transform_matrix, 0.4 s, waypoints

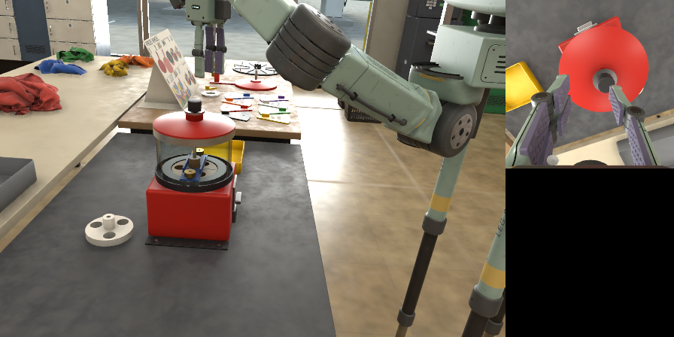R 688 -101 372, -1 0 -100, 41 91 0, 46. Base. Camera 568 794 554, 1 -91 -42, -100 -4 6
matrix: -0.912 0.411 -0.008 0.688 0.411 0.912 -0.001 -0.101 0.007 -0.004 -1.000 0.372; gripper: 0.046
base: 0.000 0.000 0.000

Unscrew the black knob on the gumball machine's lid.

matrix: -0.869 0.494 0.000 0.717 0.494 0.869 0.003 -0.087 0.002 0.003 -1.000 0.361
